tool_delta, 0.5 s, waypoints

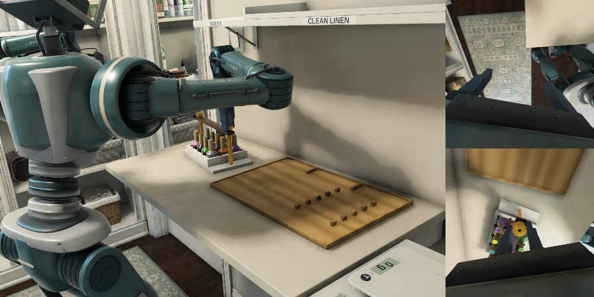R -9 343 1243, 0 100 0, -50 0 -87, 27. L -495 252 1370, 0 100 0, 30 0 -95, 110. Base. Camera 483, -2 32 95, 100 8 0

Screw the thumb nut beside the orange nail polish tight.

R500499499500500540510 L500500500 B500500500
